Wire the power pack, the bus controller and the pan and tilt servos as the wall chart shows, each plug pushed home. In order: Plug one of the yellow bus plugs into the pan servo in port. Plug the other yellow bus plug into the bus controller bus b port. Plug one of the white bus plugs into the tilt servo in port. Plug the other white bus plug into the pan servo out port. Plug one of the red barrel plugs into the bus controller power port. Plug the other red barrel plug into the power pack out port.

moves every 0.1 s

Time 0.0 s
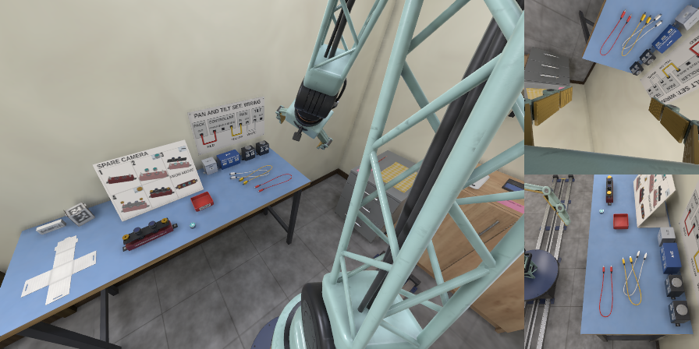C542 R540599428509568573419462544176e537447297

hold
B500498501
B500494505
B500487509
B500480514
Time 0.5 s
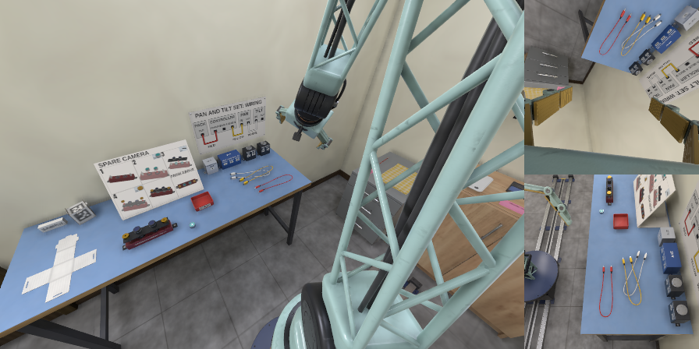C541 R540599428509568573419462545176e536447296

B500474519
B499468523
B498462527
B497457531
B496451535
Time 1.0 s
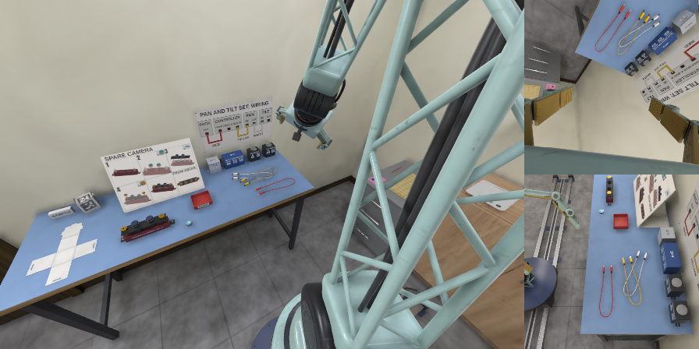C542 R540599428509568573419463545176e535447296

B495447537
B492443540
B490439543
B488436545
B484434547
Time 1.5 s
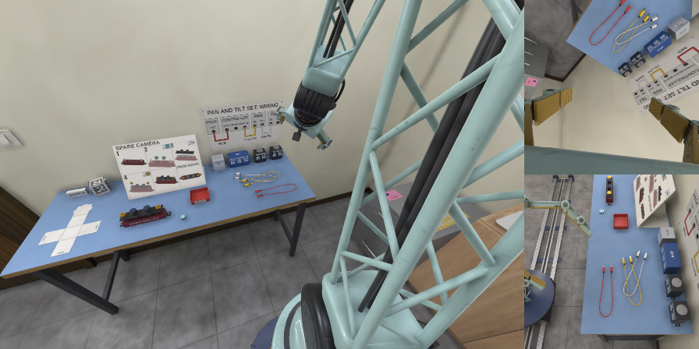C542 R540599428510568573419463545176e534447296

B481432548
B479432548
B477433549
B474433549
B471435548
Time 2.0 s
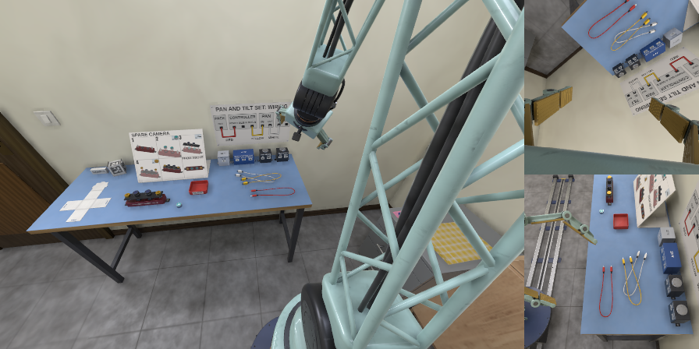C542 R540599428510568573419463545176e533447297

B470439547
B469442546
B469446543
B469450541
B470455538
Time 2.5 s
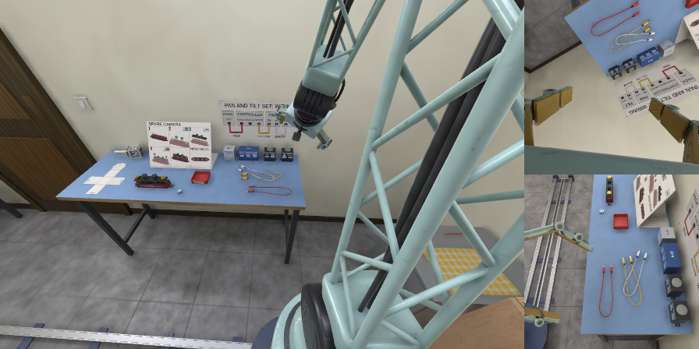C542 R540599428509568573419463545176e534447297

B471460535
B473465532
B476469528
B479475524
B482480520
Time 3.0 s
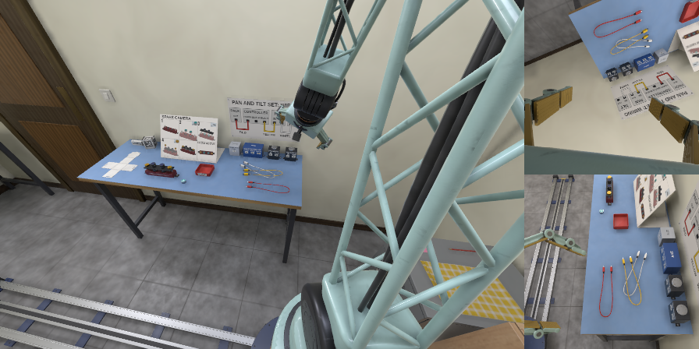C541 R540599428509568573419463545176e535447297

B486484515
B490489511
B494494506
hold
hold
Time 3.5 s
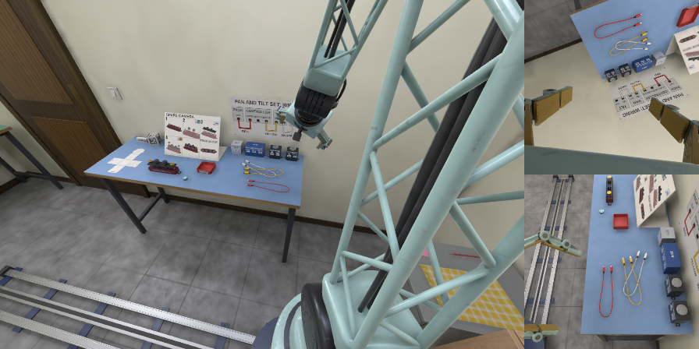C542 R540599428509568573419462544176e537447297

hold
hold
hold
hold
R497502505500502503460
R494505511501505507460
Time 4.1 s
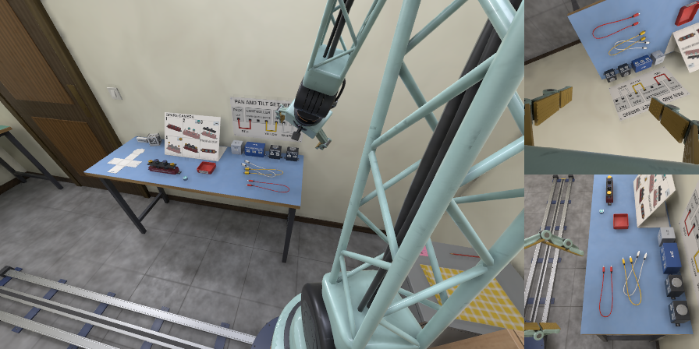C541 R539600430508568573421460546176e536447298

R490509518501507510460
R487510521502509513460
R486512523502510515460
R485513523501509515462
R484513522501509515500
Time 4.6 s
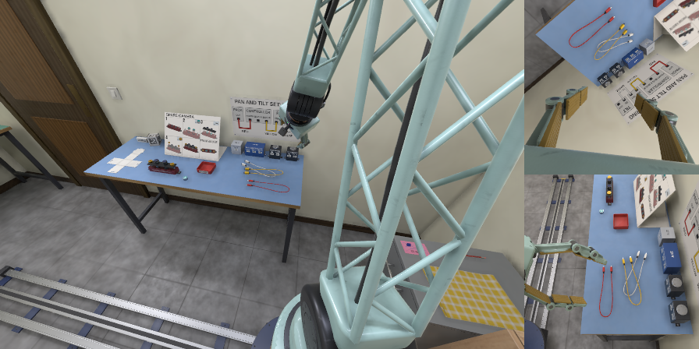C542 R532606442504568573444441558111e534450312

R484513521501509515500
R483514521501509515500
R483514521501509516500
R482515520501509516500
R482516520501509515500
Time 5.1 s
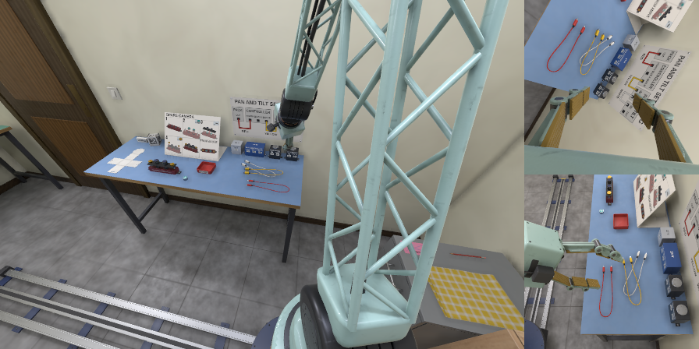C541 R522614453498568573475429566109e531456328

R482517519500509515500
R482517518499509516500
R482517517499508516500
R481519517499508516500
R480519516499509516500
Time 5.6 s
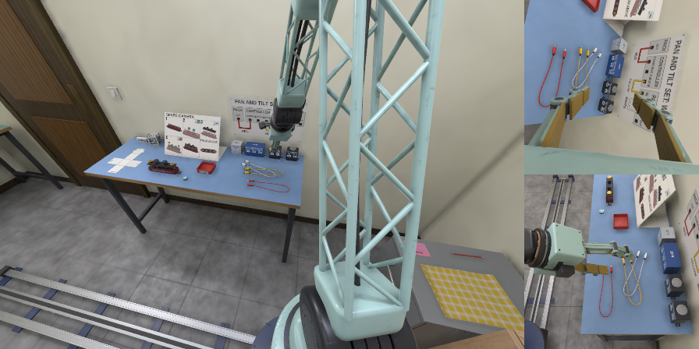C542 R512624463492569572509429570109e528463343

R480519515498509515500
R480520514498508515500
R481520514498508516500
R480521513497508516500
R480522512496508515500
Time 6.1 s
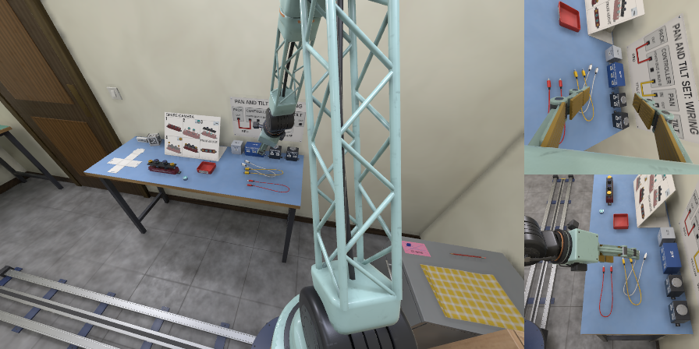C542 R501636470484570570541440569110e524471357

R480522511496509515500
R479522510496509515500
R479523510496509515500
R480523509495508515500
R480524508495508515500
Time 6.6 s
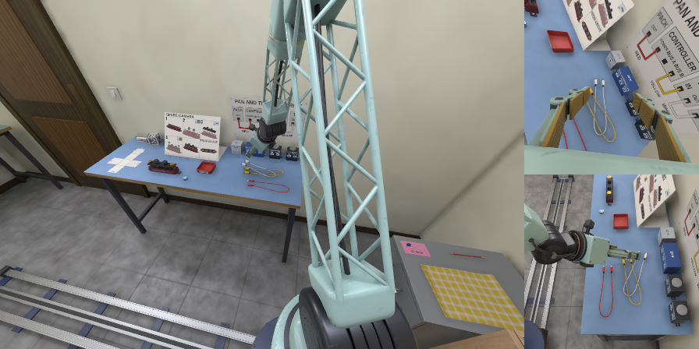C542 R490648476477571567567462564110e519481369

R480524507495508515500
R479524506494508514500
R480523505494508514500
R481522503494508513500
R484520503495507511500
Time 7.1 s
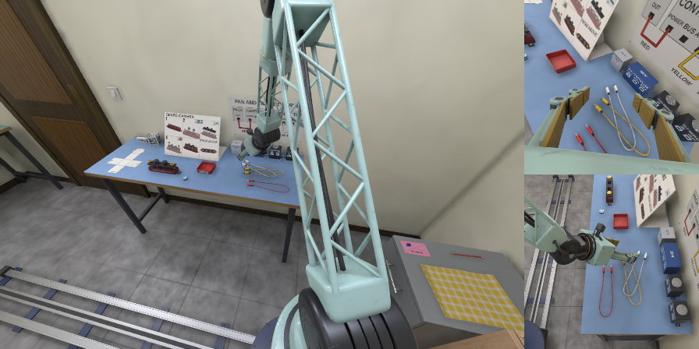C542 R479661479470572563584488554109e514491380

R487516502495505509500
R490513501496504507500
R493510500497503505500
R495507500498502504500
R498503501
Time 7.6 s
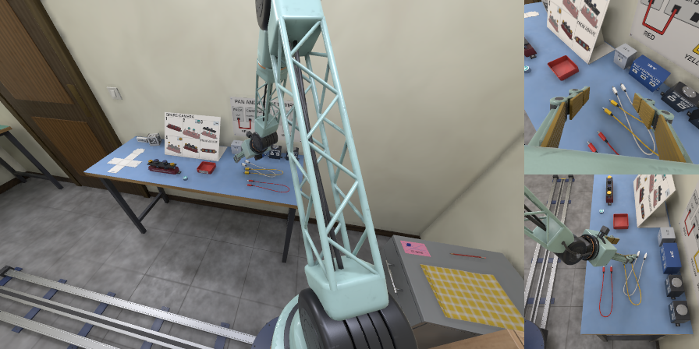C542 R474667479467573560588500548110e512496385

hold
hold
hold
R500500500500497501460
R501501501500493501460
R502502502499489502460
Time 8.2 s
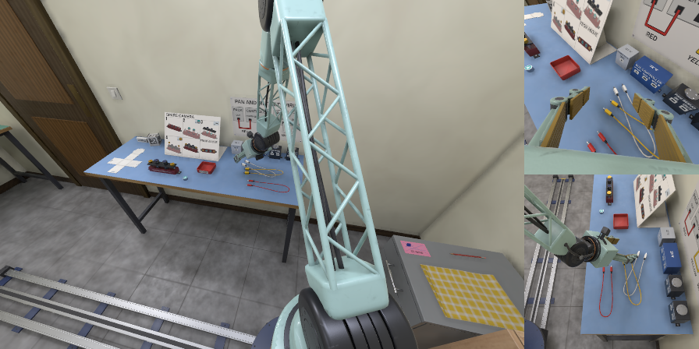C542 R474667480464572559585500552104e514497386

R501503502498486502460
R502504502498484502460
R502504503498484503460
R504505503498484503460
R503504502498483503471
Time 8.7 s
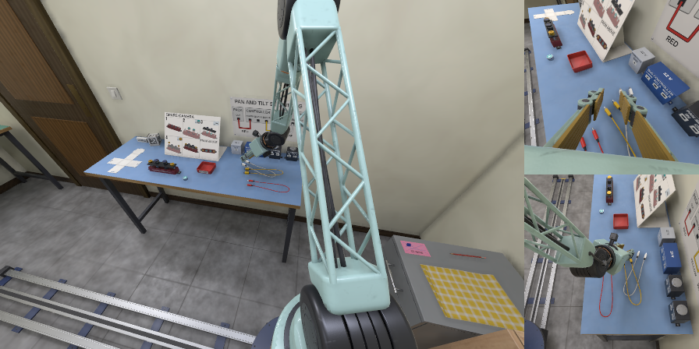C542 R475669481448573545568504573033e525502392

R503505502497482503500
R503505502497482503500
R503505502497482503500
R503505502497482503500
R503505503497482502500
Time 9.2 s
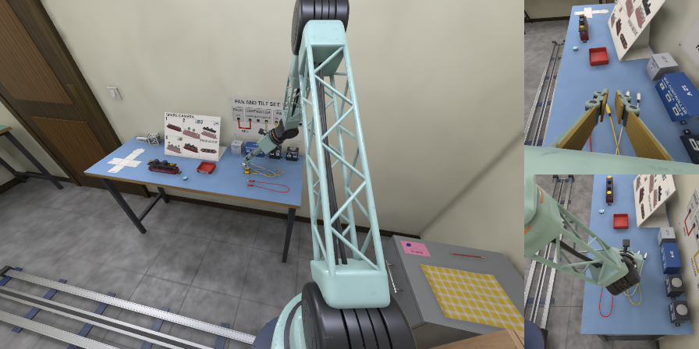C542 R477671482434572521540511591019e534512400

R503505503497482502500
R503504503497482502500
R502506503497482502500
R500512502498484501500
R498524502498488501500
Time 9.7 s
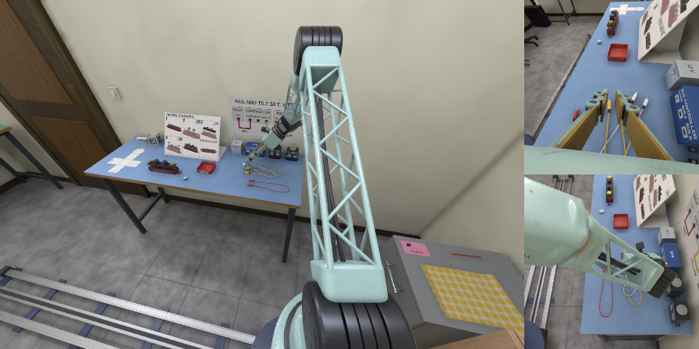C542 R478675484431572494508516598019e537527410

R496528501499493501500
R496523501
R497513500
R498508500
hold
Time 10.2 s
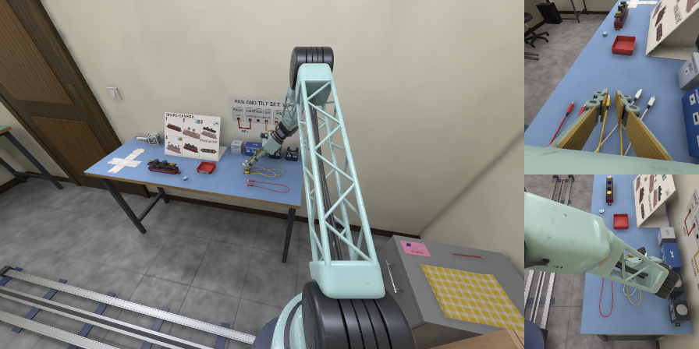C542 R477685484431571488501518598019e536537415

hold
R500500500
R500501500500500500500
hold
hold
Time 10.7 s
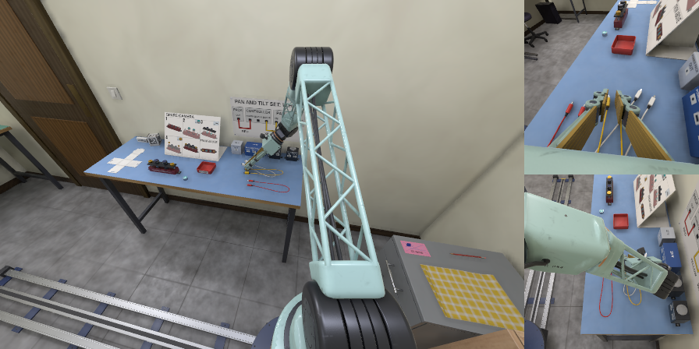C542 R477686484431571489502517598019e536537415

R500504500
R500509499
R500511499
R500509500499500500500
R500509501496500500500
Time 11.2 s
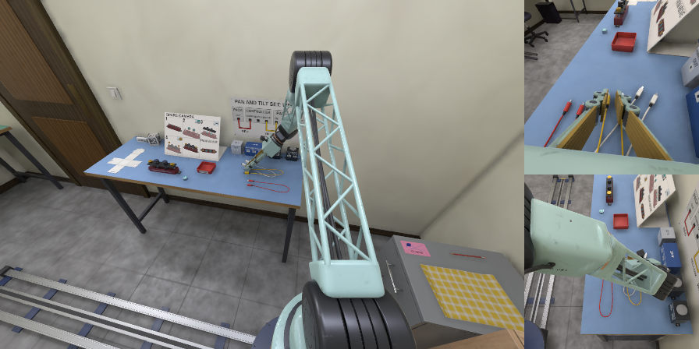C541 R477690484431571488502518598019e536540417

R499510501492500501500
R499508500487500501500
R500506498483500500500
R500507496481500500500
R500508496483500501500
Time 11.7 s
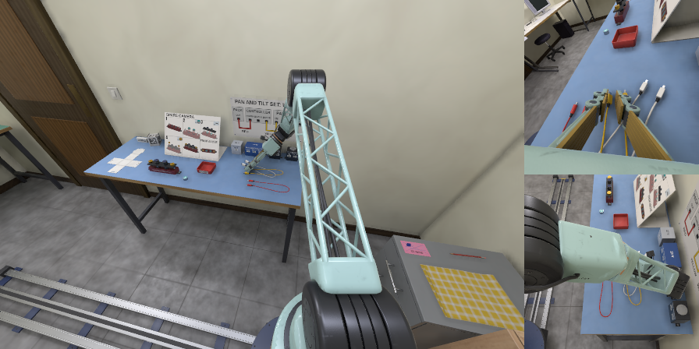C541 R477692484431566470502543590019e536556423

R500507496494500501500
R501506495506500500500
R502504495515500500500
R503504495519500499500
R502502495520500499500
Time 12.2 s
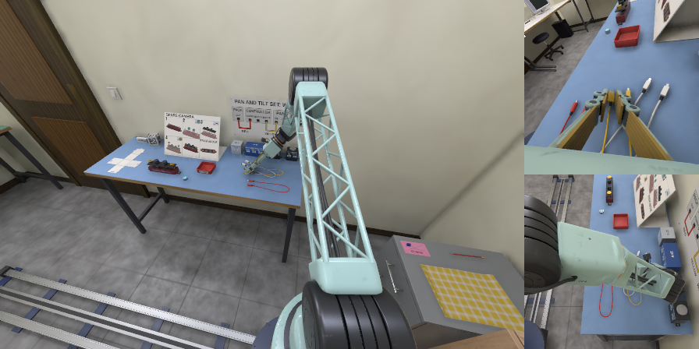C542 R477694481429567478501533594019e537550420

R503501494520500498497
R503502495519500497500
R502502495517500497500
R500502497511499498500
hold
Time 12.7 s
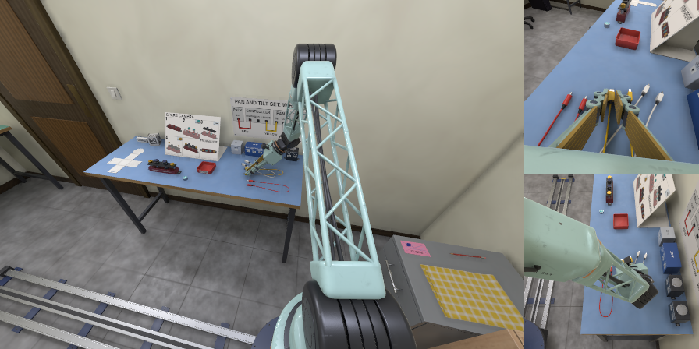C541 R478694479430571501502500600017e538535414

R500500500
R500500500499500499491
R500500500499500499492
R500500500499500500492
hold
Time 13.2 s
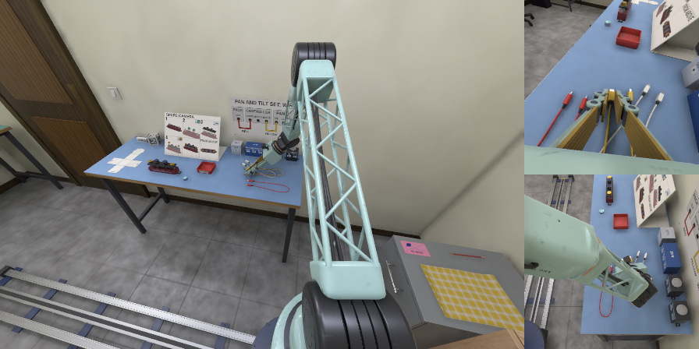C542 R478694478431572500502501600016e537534414

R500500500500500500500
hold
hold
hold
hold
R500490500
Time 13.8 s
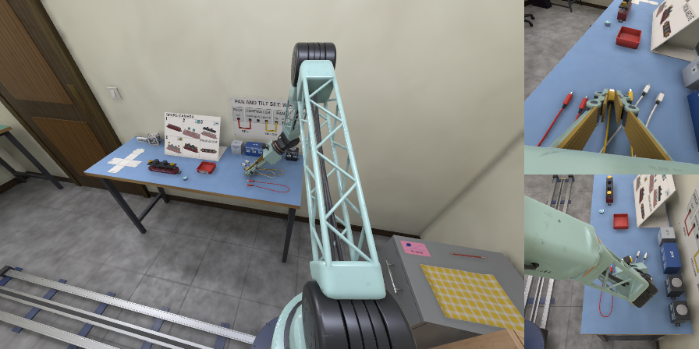C542 R478694478431572500502501600016e537534414

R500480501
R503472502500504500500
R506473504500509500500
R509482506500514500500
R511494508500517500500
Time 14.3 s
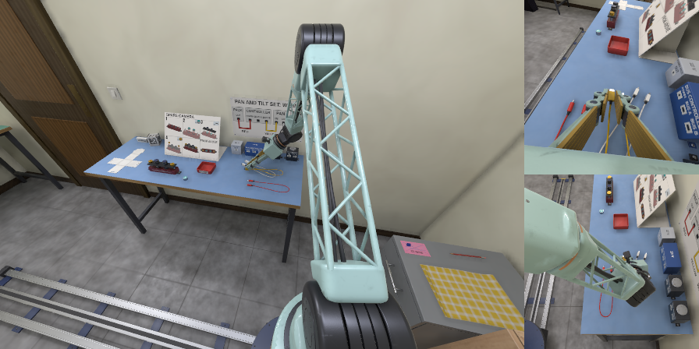C541 R480682480431572510515501599017e538523408

R512501509500518500500
R513501508500518500500
R513500508501519499500
R512500509501519499500
R512500508500519499500
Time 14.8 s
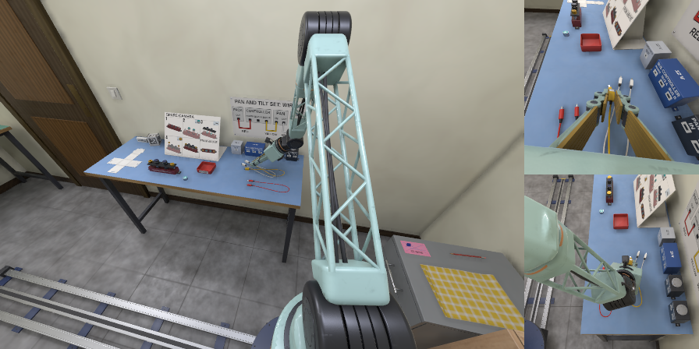C541 R487683485438571533548501588016e539517404

R512501508500519499500
R511500508500519499500
R512500508500519499500
R512500508500519498500
R512500508501519498500
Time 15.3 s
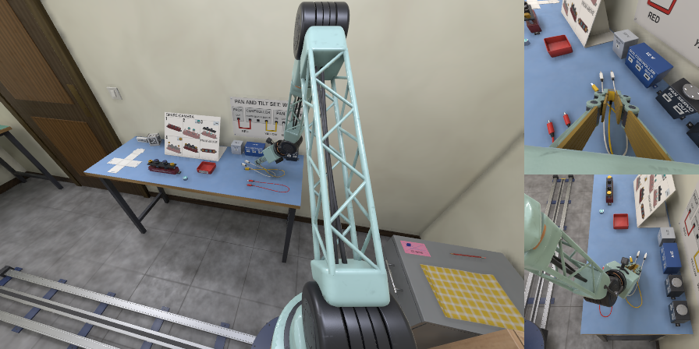C542 R494683490453572551575502566016e535513401

R511500508501519498500
R512500509501519499500
R511500509500519499500
R511500509500520498500
R511499509500520498500
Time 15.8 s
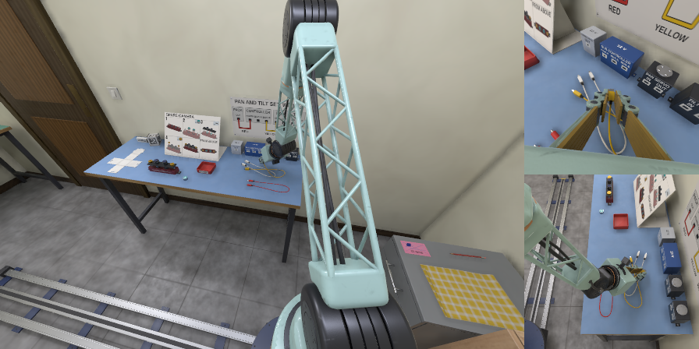C542 R501683494473572564593502537016e527511400

R511499509501520498500
R512500509501520498500
R511500508500520498500
R512500508500520498500
R511500509500520498500
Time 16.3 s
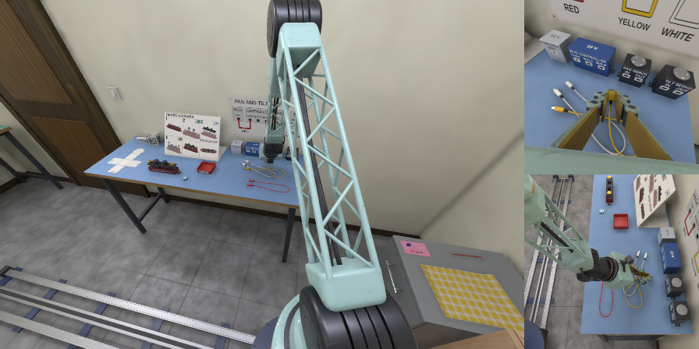C541 R508683498497572569600502502016e517512399

R511501514501518498500
R510502518501515498500
R508503519500509498500
R504503516
R501501512
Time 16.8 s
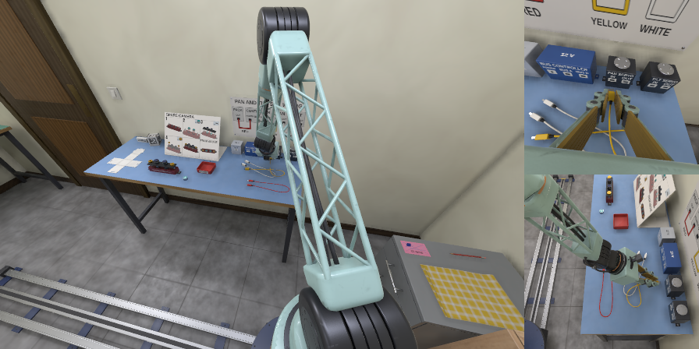C542 R513685507513573567598500481016e512516401

R500501507
R500500503501500500500
hold
hold
hold
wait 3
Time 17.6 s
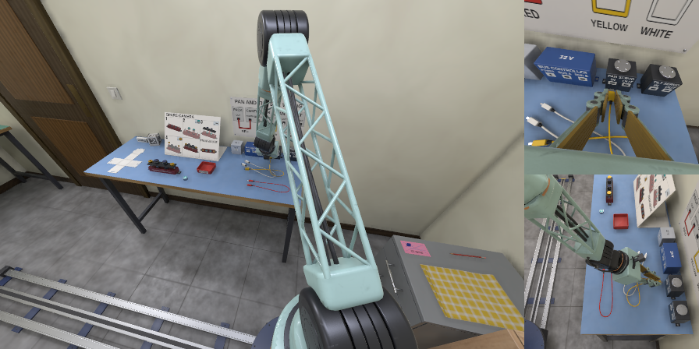C542 R513685508513572568598500481016e512517401

R500500506500501499500
R501500511500501498500
R501501511500501498500
R501500509500501498500
R501499508
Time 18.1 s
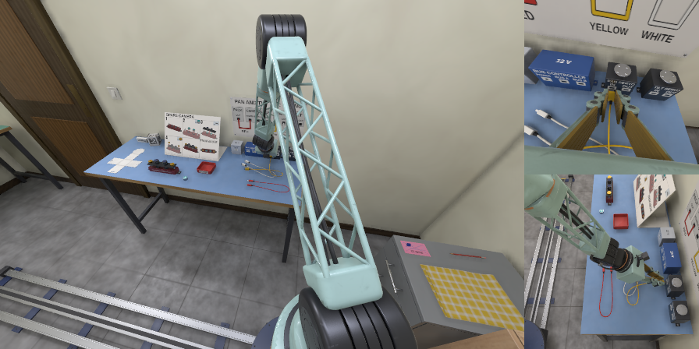C541 R513685513516572567598498479016e511519403

R501500507
R502499507
R502499508
R502499510
R502499511
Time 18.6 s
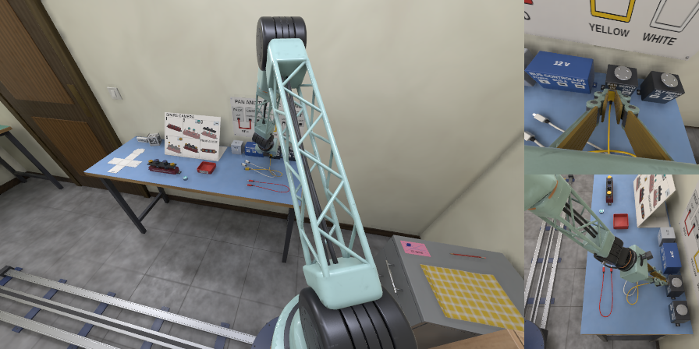C541 R514685516516573566598497479016e511520404

hold
hold
hold
R501498504
R500499501
